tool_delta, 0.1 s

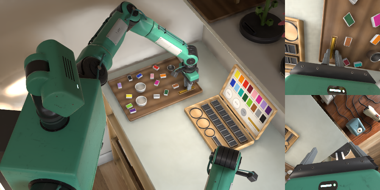R 218 1272 621, 0 100 0, -12 0 -99, 110. L 167 1474 1277, 0 100 -1, -44 1 90, 17. Camera 1509, -3 77 64, 100 4 0

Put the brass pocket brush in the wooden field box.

R500500500 L501500513500499500500
